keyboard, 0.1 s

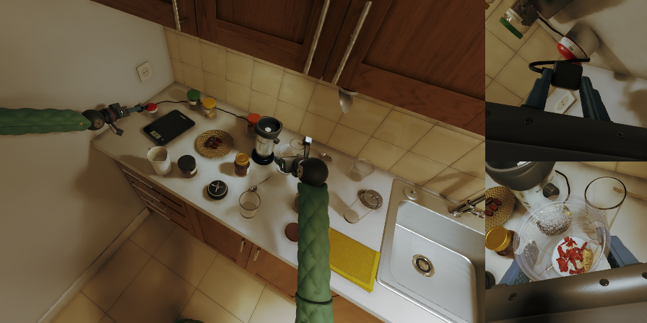R 211 664 526, -12 64 75, 99 0 17, 82. L -491 738 862, 51 34 79, -81 50 31, 39. Base. Camera 832, 4 80 60, 100 -5 0

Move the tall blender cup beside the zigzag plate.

R> a20 r7 w1 q1 x10 L> d4 r6 w9 i1 q3 l3 x9
